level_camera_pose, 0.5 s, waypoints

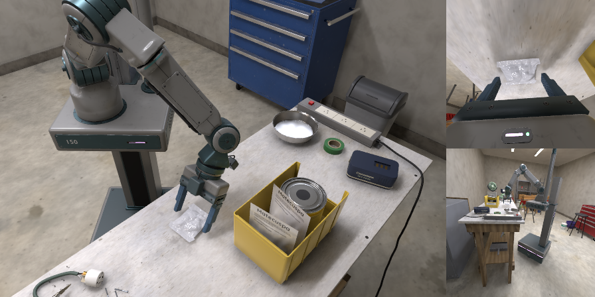R -72 678 498, -32 86 -38, 77 0 -64, 88. Camera 1589, 0 67 74, 100 -1 0
R482670374468586462577500436088

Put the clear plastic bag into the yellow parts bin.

R482673374468587462577500436088
